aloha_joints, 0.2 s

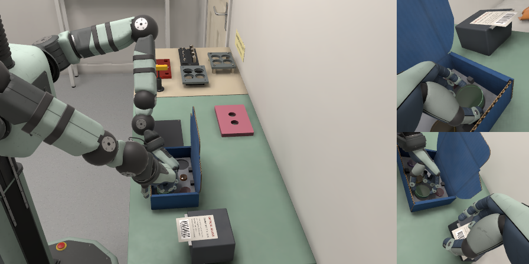R joints 148 19 6 108 -13 -28 -44, 487 -157 187, -19 5 -98, 67 73 -10, 22, tips 13 15 104, 13 63 105, 6 37 63, -9 34 55. L joints 109 21 41 116 9 32 -9, 473 -6 41, -5 -51 -86, -99 10 0, 25, tips 13 -14 104, 12 -66 105, 5 -37 55, -9 -35 49. Torso joints 799. Base. Camera 666 -789 878, -10 78 -61, 99 15 3
[1.902, 0.374, 0.720, 2.023, 0.165, 0.560, -0.165, 0.31, 0.013, -0.014, 0.104, 0.012, -0.066, 0.105, 0.005, -0.037, 0.055, -0.009, -0.035, 0.049, 2.588, 0.331, 0.097, 1.878, -0.228, -0.487, -0.761, 0.28, 0.013, 0.015, 0.104, 0.013, 0.063, 0.105, 0.006, 0.037, 0.063, -0.009, 0.034, 0.055, 0.799, 0.000, 0.000, 0.000]

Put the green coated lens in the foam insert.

[1.903, 0.374, 0.720, 2.024, 0.165, 0.560, -0.165, 0.13, 0.013, -0.022, 0.103, 0.013, -0.058, 0.104, 0.006, -0.037, 0.055, -0.008, -0.035, 0.049, 2.588, 0.331, 0.097, 1.878, -0.227, -0.487, -0.761, 0.28, 0.013, 0.015, 0.104, 0.013, 0.062, 0.105, 0.006, 0.037, 0.063, -0.009, 0.034, 0.055, 0.799, 0.000, 0.000, 0.000]
